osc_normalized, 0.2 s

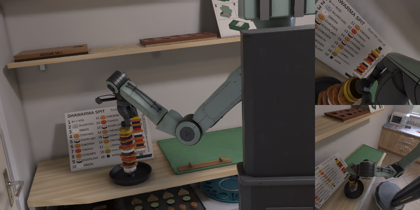R 350 553 1128, 3 -16 -99, 99 16 0, 5, tips 22 38 128, 25 69 128, 8 54 76, -14 52 68. Base. Camera -1034 225 1617, 95 13 -28, 11 -99 -9

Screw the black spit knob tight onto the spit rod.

[0.000, -0.001, 0.058, 0.105, -0.058, 0.067, 0.55, -0.001, -0.076, 0.003, -0.009, 0.067, 0.006, 0.000, -0.006, 0.033, 0.006, -0.014, 0.045, 0.000, 0.000, 0.001]
